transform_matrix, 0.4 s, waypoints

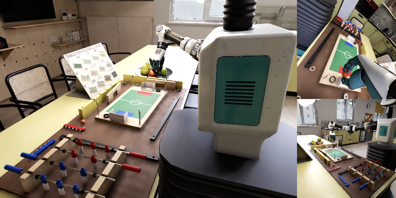R 357 -608 906, -2 -1 -100, 29 96 -1, 15, tips 14 32 125, 24 62 125, 7 62 125, -11 43 56, -22 42 51. Base. Camera 79 496 1286, 27 -85 -45, -95 -30 0
matrix: -0.956 0.292 -0.025 0.357 0.292 0.956 -0.006 -0.608 0.022 -0.013 -1.000 0.906; gripper: 0.015; thumb: 0.014 0.032 0.125; index: 0.024 0.062 0.125; middle: 0.007 0.062 0.125; ring: -0.011 0.043 0.056; little: -0.022 0.042 0.051
base: 0.000 0.000 0.000

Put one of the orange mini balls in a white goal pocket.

matrix: -0.960 0.281 -0.014 0.356 0.281 0.960 0.001 -0.608 0.014 -0.003 -1.000 0.821; gripper: 0.000; thumb: 0.016 0.044 0.121; index: 0.023 0.056 0.124; middle: 0.006 0.057 0.123; ring: -0.011 0.044 0.055; little: -0.021 0.041 0.052
